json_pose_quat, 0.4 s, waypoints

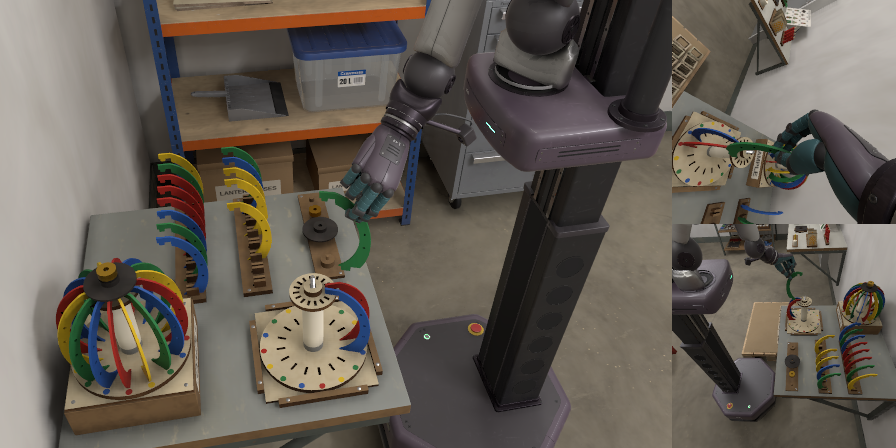R 407 184 329, 49 -12 -87, 32 94 6, 0, tips 15 41 124, 24 55 125, 6 55 125, -10 38 59, -21 40 55. Base. Camera 593 923 991, -15 -72 -67, -98 19 1
{"arm": {"position": [0.407, 0.184, 0.329], "rotation": [0.259, 0.166, 0.951, -0.016], "gripper": 0.000, "thumb": [0.015, 0.041, 0.124], "index": [0.024, 0.055, 0.125], "middle": [0.006, 0.055, 0.125], "ring": [-0.010, 0.038, 0.059], "little": [-0.021, 0.040, 0.055]}, "base": [0.000, 0.000, 0.000]}

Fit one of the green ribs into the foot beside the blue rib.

{"arm": {"position": [0.405, 0.270, 0.287], "rotation": [0.248, 0.294, 0.922, -0.044], "gripper": 0.001, "thumb": [0.017, 0.054, 0.119], "index": [0.022, 0.047, 0.123], "middle": [0.006, 0.049, 0.122], "little": [-0.020, 0.040, 0.055]}}
